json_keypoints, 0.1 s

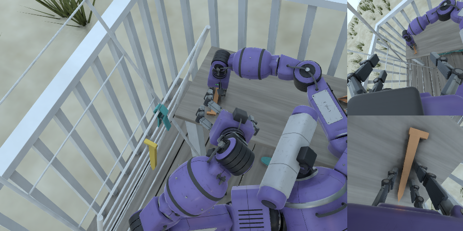R 799 50 644, 8 9 -99, 53 84 12, 41. L 391 167 1151, 81 -28 -51, -52 -74 -42, 128. Camera -161 396 2054, 55 -7 -83, -33 -93 -14
{"right": {"points": [789.7, 39.1, 763.4, 782.8, 24.9, 640.6, 815.0, 75.7, 647.9]}, "left": {"points": [293.9, 200.2, 1212.6, 353.0, 111.5, 1120.4, 430.0, 221.5, 1182.5]}}

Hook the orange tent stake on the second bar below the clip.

{"right": {"points": [789.1, 39.5, 761.3, 783.9, 27.3, 638.7, 813.8, 74.3, 645.7]}, "left": {"points": [294.5, 200.5, 1212.3, 353.5, 111.7, 1120.0, 430.6, 221.8, 1182.1]}}
